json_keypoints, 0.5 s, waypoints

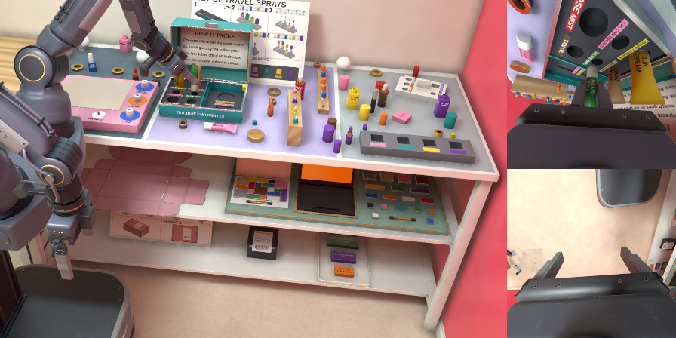R 310 -309 928, 0 0 -100, 0 100 0, 110. L 399 525 885, 58 30 -75, -47 88 0, 20. Base. Camera 693 -1064 1749, -4 79 -61, 100 8 5
{"right": {"points": [310.7, -309.4, 1047.6, 310.4, -374.4, 927.7, 310.4, -244.4, 927.6]}, "left": {"points": [329.1, 488.1, 975.8, 389.6, 542.2, 885.3, 408.2, 507.1, 885.4]}, "base": [0.0, 0.0, 0.000]}

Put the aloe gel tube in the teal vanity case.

{"right": {"points": [310.6, -309.3, 1047.7, 310.4, -374.4, 927.7, 310.4, -244.4, 927.6]}, "left": {"points": [322.5, 493.0, 958.2, 387.7, 551.0, 873.8, 405.9, 518.4, 873.7]}, "base": [0.1, 0.0, 0.000]}
